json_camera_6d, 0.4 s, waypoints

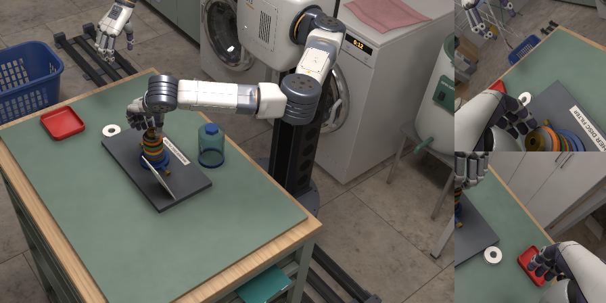R -312 -288 1582, -3 72 70, -56 57 -60, 67, tips 15 6 124, 21 88 125, 4 88 125, -12 89 122, -28 91 109. L -198 -59 1437, -3 72 69, 55 59 -59, 35, tips 15 -22 124, 21 -72 126, 4 -72 125, -13 -72 121, -28 -74 109. Base. Camera 2024, 3 -72 -70
{"right": {"position": [-0.312, -0.288, 1.582], "rotation": [0.829, 0.407, -0.383, -0.558, 0.568, -0.605], "gripper": 0.067, "thumb": [0.015, 0.006, 0.124], "index": [0.021, 0.088, 0.125], "middle": [0.004, 0.088, 0.125], "ring": [-0.012, 0.089, 0.122], "little": [-0.028, 0.091, 0.109]}, "left": {"position": [-0.198, -0.059, 1.437], "rotation": [0.832, -0.367, 0.416, 0.554, 0.589, -0.588], "gripper": 0.035, "thumb": [0.015, -0.022, 0.124], "index": [0.021, -0.072, 0.126], "middle": [0.004, -0.072, 0.125], "ring": [-0.013, -0.072, 0.121], "little": [-0.028, -0.074, 0.109]}, "base": [0.000, 0.000, 0.000]}

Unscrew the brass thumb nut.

{"right": {"position": [-0.313, -0.288, 1.582], "rotation": [0.829, 0.406, -0.383, -0.558, 0.568, -0.605], "gripper": 0.068, "thumb": [0.015, 0.005, 0.125], "index": [0.021, 0.089, 0.126], "middle": [0.004, 0.088, 0.125], "ring": [-0.012, 0.089, 0.122], "little": [-0.027, 0.091, 0.109]}, "left": {"position": [-0.199, -0.058, 1.437], "rotation": [0.998, 0.061, -0.023, -0.059, 0.691, -0.720], "gripper": 0.035, "thumb": [0.015, -0.022, 0.124], "index": [0.021, -0.072, 0.126], "middle": [0.004, -0.072, 0.125], "ring": [-0.013, -0.072, 0.121], "little": [-0.028, -0.075, 0.109]}, "base": [0.000, 0.000, 0.000]}
